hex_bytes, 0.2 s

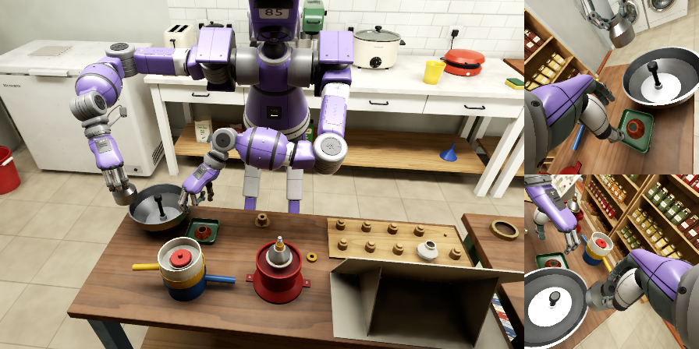R -404 594 726, 0 100 0, 49 0 -87, 31, tips 15 23 124, 22 69 125, 4 69 125, -13 64 122. L -197 688 737, -1 100 -1, 78 1 62, 64, tips 14 -7 125, 24 -86 126, 7 -86 125, -10 -40 66. Base. Camera 827, 0 62 79, 100 0 0

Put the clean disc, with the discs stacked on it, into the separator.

800800800800800800D4F80080080080080080080080080080080080076F8695F07F78157DF55D800800800800800800800800800800800800800800800
